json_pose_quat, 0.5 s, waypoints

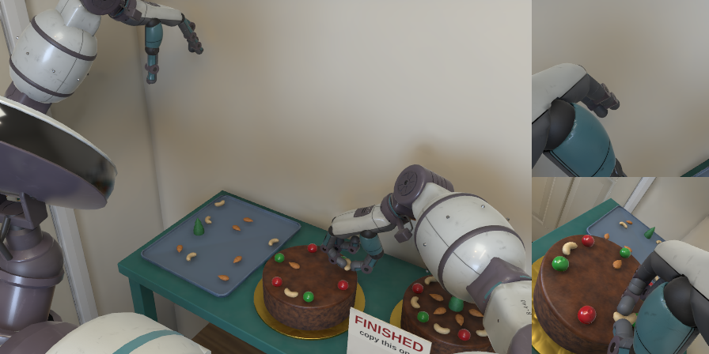R 731 -146 943, 0 5 -100, -7 100 5, 0, tips 24 43 133, 28 70 135, 9 56 80. L 790 345 1289, 22 -1 -98, -97 12 -22, 119, tips 22 14 152, 30 -130 154, 6 -130 154. Camera -131 -520 1726, 71 48 -52, 55 -84 -2
{"right": {"position": [0.731, -0.146, 0.943], "rotation": [0.001, 0.035, -0.999, -0.026], "gripper": 0.000, "thumb": [0.024, 0.043, 0.133], "index": [0.028, 0.070, 0.135], "middle": [0.009, 0.056, 0.080]}, "left": {"position": [0.790, 0.345, 1.289], "rotation": [0.081, -0.659, 0.744, -0.077], "gripper": 0.119, "thumb": [0.022, 0.014, 0.152], "index": [0.030, -0.130, 0.154], "middle": [0.006, -0.130, 0.154]}}

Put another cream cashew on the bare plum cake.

{"right": {"position": [0.728, -0.148, 0.930], "rotation": [0.001, 0.057, -0.998, -0.026], "thumb": [0.025, 0.046, 0.132], "index": [0.028, 0.067, 0.134], "middle": [0.009, 0.055, 0.081]}}
